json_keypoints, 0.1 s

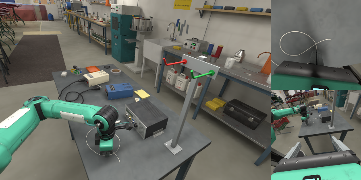R 606 -85 212, -12 90 -42, 99 14 1, 110. L 432 355 12, 0 0 -100, -32 -95 0, 1. Camera 327 -26 574, 42 75 -51, 89 -45 8
{"right": {"points": [621.2, -192.8, 262.6, 542.0, -94.0, 211.6, 670.6, -75.6, 213.0]}, "left": {"points": [431.7, 355.0, 132.0, 428.2, 345.1, 12.0, 435.0, 365.2, 12.0]}}

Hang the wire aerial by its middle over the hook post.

{"right": {"points": [621.2, -192.6, 262.6, 542.1, -93.8, 211.5, 670.8, -75.4, 213.1]}, "left": {"points": [431.4, 354.7, 138.0, 427.4, 343.8, 18.0, 435.8, 367.3, 18.1]}}
